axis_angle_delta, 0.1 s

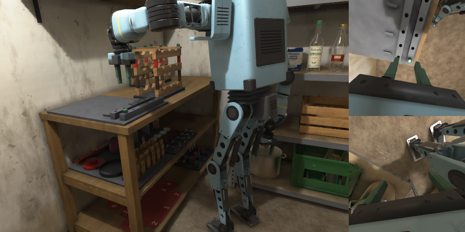R -26 -262 432, 6 13 -99, 31 94 14, 110. L 185 571 1013, 0 0 -100, -91 -42 0, 41. Base. Camera -734 999 1172, 76 -57 -32, -61 -79 -4

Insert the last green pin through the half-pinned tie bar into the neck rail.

right position: 0.0 0.0 0.0
left position: -2.8 2.0 -3.7; rotation: 0.81 0.58 0.10 0.1
base: 0.0 0.0 0.0
